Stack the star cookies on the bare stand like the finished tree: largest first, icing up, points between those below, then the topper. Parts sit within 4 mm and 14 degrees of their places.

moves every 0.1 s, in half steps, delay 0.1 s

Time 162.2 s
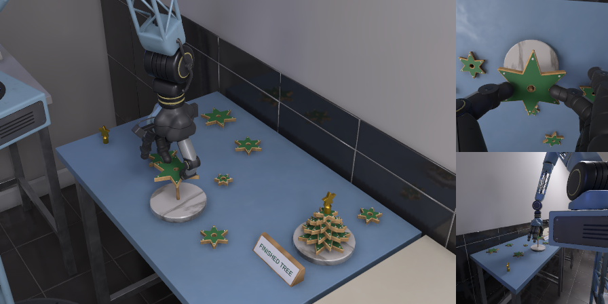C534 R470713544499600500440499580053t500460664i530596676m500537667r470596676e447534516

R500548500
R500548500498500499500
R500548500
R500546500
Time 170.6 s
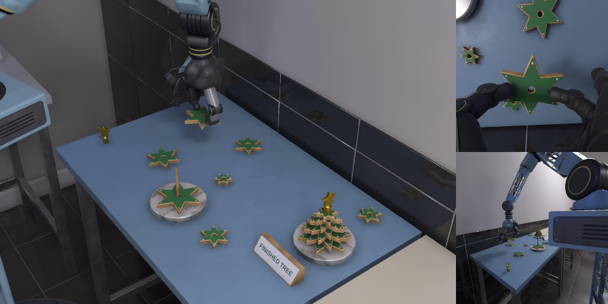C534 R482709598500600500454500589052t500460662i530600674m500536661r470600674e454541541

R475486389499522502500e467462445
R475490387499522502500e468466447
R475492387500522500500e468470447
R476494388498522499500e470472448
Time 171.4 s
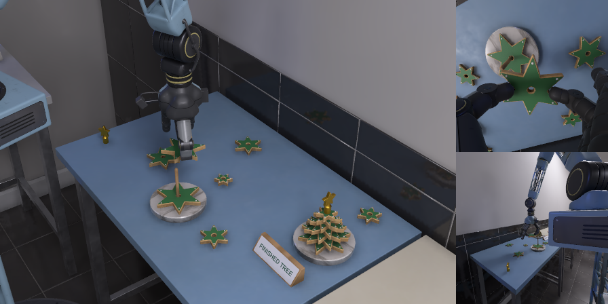C534 R472705553500600501483499599052t500460662i530600674m500536661r470600674e441529520

R489498455500510500500
R495498472497506501500
R498500487497502501500
hold
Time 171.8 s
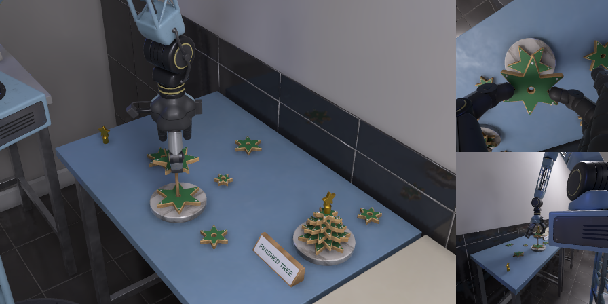C534 R471705544500600500489500599052t500460662i530600674m500536661r470600674e439528516

hold
hold
R498508499
R498518499
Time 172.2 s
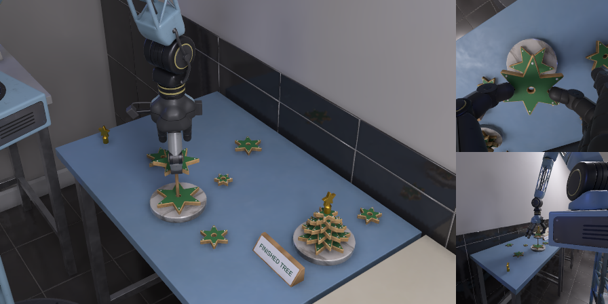C534 R471705544500600500489500599052t500460662i530600674m500536661r470600674e439528517

R497526501
R499528502
R498538499
R501548498
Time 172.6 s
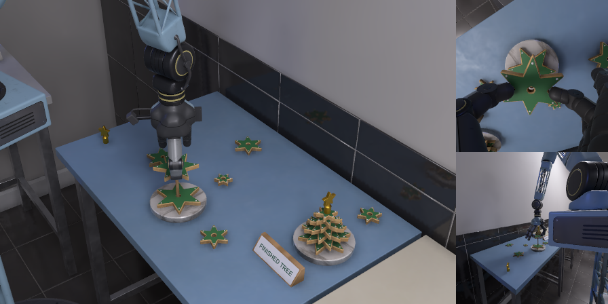C534 R470711544499600500489500599052t500460662i530600674m500536661r470600674e445532521

R500556500
R500556500
R500556500
R500552500
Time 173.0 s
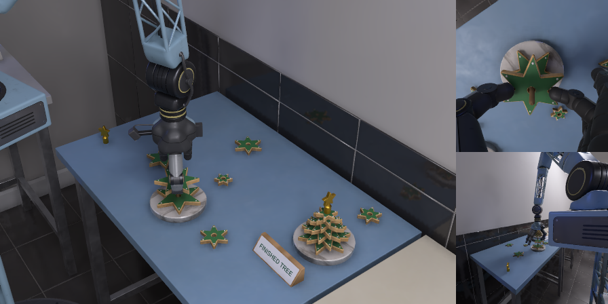C534 R470722544499600500489500599052t500461662i530600674m500536661r470600674e454541531

R500536500
R500518500
hold
hold
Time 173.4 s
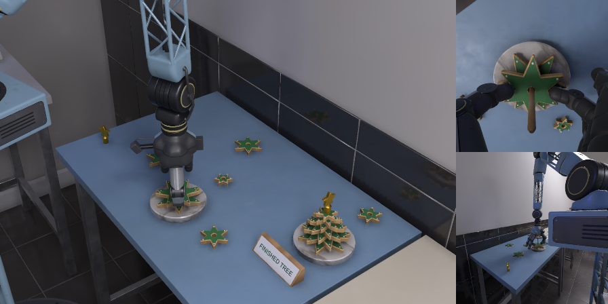C534 R470729544499600500489500599052t500461662i530600674m500536661r470600674e458545537

R500500500
hold
Rt500503499m500496499
Rt500501500m500498500
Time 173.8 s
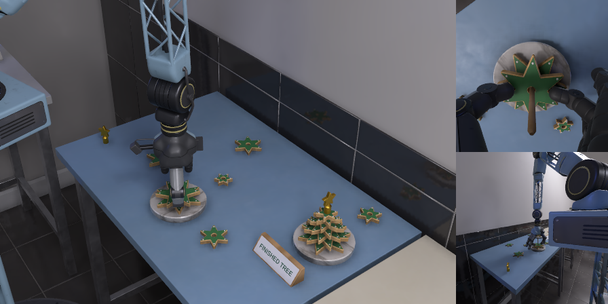C534 R470729544499600500489500599052t500461662i530600674m500536661r470600674e458545538

Rt500500501m500500501
Rm500501501
Rt500499501m500502502
Rt500498502m500502503
hold
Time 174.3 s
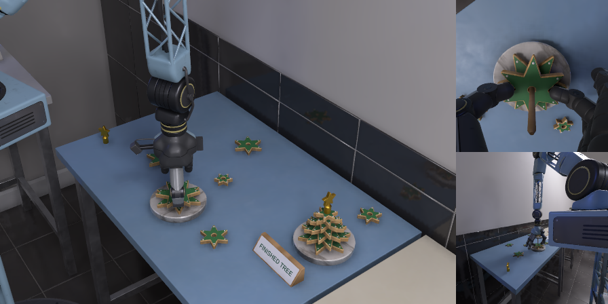C534 R470729544499600500489500599055t500460664i530600674m500538663r470600674e458545538

Rt500499501
R500498500i500502499r500502499
R500492500i500513492m500500501r500513493
R500482500i500516490r500516490
R498464499t500501499i500516489r500514490
R498448499500502500500i500512491r500510492
